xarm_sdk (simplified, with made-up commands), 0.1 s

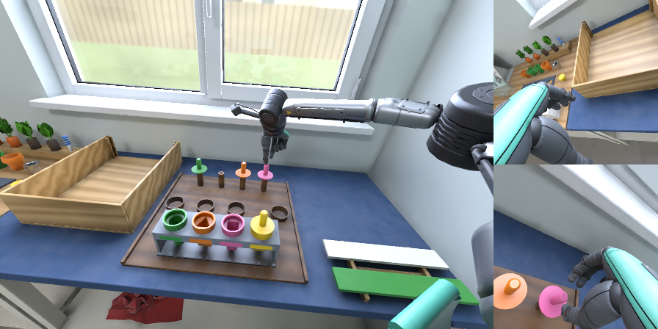R 599 -350 153, 0 0 -100, 72 -70 0, 31, tips 15 24 124, 23 70 125, 6 70 125, -10 40 66, -22 39 59. L 505 316 260, 0 0 -100, -100 0 0, 96, tips 15 12 123, 21 -106 124, 4 -106 125, -13 -107 122, -28 -104 102. Base. Head -25 24. Camera 147 -40 453, 76 -39 -52, -42 -90 6
right.set_servo_cartesian([599.2, -350.4, 153.3, -179.8, 0.0, 45.8])
right.set_gripper_position(277)
right.move_thumb(14.6, 23.8, 124.4)
right.move_index(23.5, 69.8, 125.3)
right.move_middle(6.3, 70.3, 125.4)
right.move_ring(-9.5, 39.8, 66.3)
right.move_little(-21.6, 39.3, 59.4)
left.set_servo_cartesian([505.5, 315.9, 259.9, 180.0, 0.0, -90.0])
left.set_gripper_position(850)
left.move_thumb(15.1, 12.0, 123.1)
left.move_index(21.1, -105.7, 124.2)
left.move_middle(4.0, -106.2, 125.3)
left.move_ring(-12.5, -106.9, 121.5)
left.move_little(-28.1, -104.4, 102.2)
base.move(0.0, 0.0, 0.0)
head.move(-25.4, 24.3)

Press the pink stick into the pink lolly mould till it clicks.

right.set_servo_cartesian([599.1, -350.3, 152.8, -180.0, 0.0, 45.7])
right.move_thumb(14.7, 23.9, 124.4)
right.move_middle(6.2, 70.7, 125.0)
right.move_ring(-9.5, 39.8, 66.4)
right.move_little(-21.5, 39.5, 59.3)
left.set_servo_cartesian([505.7, 316.2, 259.6, 180.0, 0.0, -90.0])
head.move(-25.3, 24.3)
